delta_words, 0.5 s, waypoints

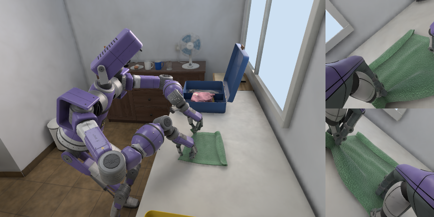R 68 672 713, 0 100 0, 100 0 -7, 29, tips 15 24 125, 21 69 125, 4 69 125, -13 69 122. L 136 642 864, 3 100 0, -95 3 31, 0, tips 11 -50 122, 21 -45 124, 0 -54 127, -13 -47 122. Base. Camera 690, -4 49 87, 100 7 0

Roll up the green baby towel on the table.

R down 6 tipaway 0 close 11t501510498i500496500m499497499r500495500 L left 1 open 1t508472484i497518490m504514493r500500500 B501500500
